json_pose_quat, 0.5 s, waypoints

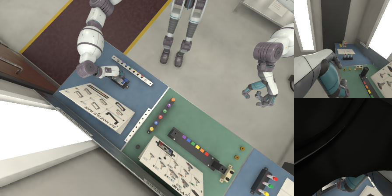R 708 -386 982, 0 2 -100, -38 93 2, 46, tips 21 23 153, 34 91 154, 9 88 155. L 732 405 1216, 60 -22 -76, -35 -94 0, 25, tips 24 -27 133, 25 -89 136, 9 -55 93. Base. Camera 990 -75 2014, -18 -6 -98, -25 97 -1
{"right": {"position": [0.708, -0.386, 0.982], "rotation": [0.003, -0.191, 0.981, 0.009], "gripper": 0.046, "thumb": [0.021, 0.023, 0.153], "index": [0.034, 0.091, 0.154], "middle": [0.009, 0.088, 0.155]}, "left": {"position": [0.732, 0.405, 1.216], "rotation": [0.060, 0.924, -0.167, 0.338], "gripper": 0.025, "thumb": [0.024, -0.027, 0.133], "index": [0.025, -0.089, 0.136], "middle": [0.009, -0.055, 0.093]}, "base": [0.000, 0.000, 0.000]}

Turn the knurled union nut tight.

{"right": {"rotation": [-0.001, -0.010, 1.000, 0.008], "gripper": 0.029, "thumb": [0.022, 0.040, 0.150], "index": [0.033, 0.081, 0.153], "middle": [0.009, 0.081, 0.152]}, "left": {"position": [0.733, 0.405, 1.216], "gripper": 0.024, "thumb": [0.024, -0.026, 0.133]}}
